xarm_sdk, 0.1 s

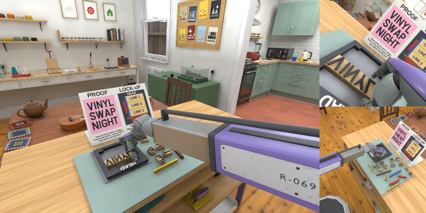R 788 234 42, 1 2 -100, 99 16 2, 32, tips 15 10 122, 15 80 123, 7 34 79, -9 30 73, -18 31 63. Base. Camera 144 388 550, 83 -40 -38, -43 -90 1
arm.set_servo_cartesian([788.3, 234.0, 41.7, 179.1, -1.1, 99.2])
arm.set_gripper_position(288)
arm.move_thumb(14.7, 10.4, 122.1)
arm.move_index(15.1, 80.4, 123.2)
arm.move_middle(6.9, 33.6, 78.7)
arm.move_ring(-8.7, 29.9, 72.9)
arm.move_little(-17.9, 30.9, 63.5)
base.move(0.0, 0.0, 0.0)

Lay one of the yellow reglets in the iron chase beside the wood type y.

arm.set_servo_cartesian([787.8, 234.5, 53.4, 179.1, -1.1, 99.2])
arm.set_gripper_position(270)
arm.move_thumb(14.7, 13.4, 122.1)
arm.move_index(15.0, 80.9, 123.2)
arm.move_middle(5.9, 34.6, 84.7)
arm.move_ring(-8.7, 30.9, 75.9)
arm.move_little(-17.8, 31.9, 70.1)
